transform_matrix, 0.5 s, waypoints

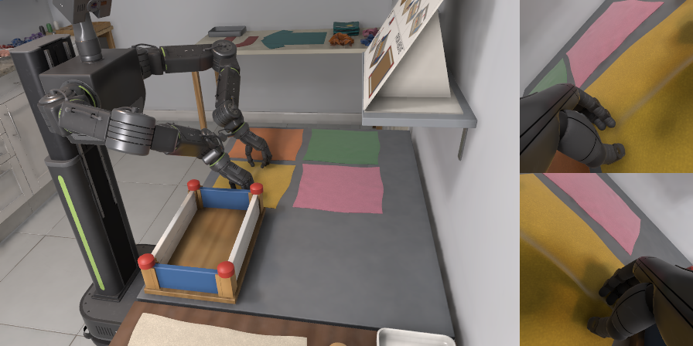R 505 -94 13, 1 0 -100, 100 -3 1, 27, tips 13 20 105, 18 61 106, 3 58 106, -11 54 102, -24 55 92. L 510 90 13, 0 0 -100, -100 3 0, 24, tips 13 -21 105, 17 -55 106, 3 -61 106, -10 -54 102, -24 -55 92. Base. Camera 829 -1072 713, -22 82 -52, 97 22 -7
right matrix: 0.026 1.000 0.005 0.505 1.000 -0.026 0.001 -0.094 0.001 0.005 -1.000 0.013; gripper: 0.027; thumb: 0.013 0.020 0.105; index: 0.018 0.061 0.106; middle: 0.003 0.058 0.106; ring: -0.011 0.054 0.102; little: -0.024 0.055 0.092
left matrix: -0.027 -1.000 0.004 0.510 -1.000 0.027 0.002 0.090 -0.002 -0.004 -1.000 0.013; gripper: 0.024; thumb: 0.013 -0.021 0.105; index: 0.017 -0.055 0.106; middle: 0.003 -0.061 0.106; ring: -0.010 -0.054 0.102; little: -0.024 -0.055 0.092
base: 0.000 0.000 0.000

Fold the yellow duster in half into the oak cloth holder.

right matrix: 0.026 1.000 -0.002 0.504 1.000 -0.026 0.000 -0.094 0.000 -0.002 -1.000 0.010; gripper: 0.019; thumb: 0.013 0.028 0.105; index: 0.018 0.062 0.105; middle: 0.003 0.056 0.106; ring: -0.011 0.044 0.102; little: -0.023 0.046 0.092
left matrix: -0.026 -1.000 -0.002 0.508 -1.000 0.026 0.001 0.090 -0.001 0.002 -1.000 0.011; gripper: 0.002; thumb: 0.013 -0.031 0.105; index: 0.017 -0.043 0.105; ring: -0.010 -0.044 0.102; little: -0.023 -0.046 0.092
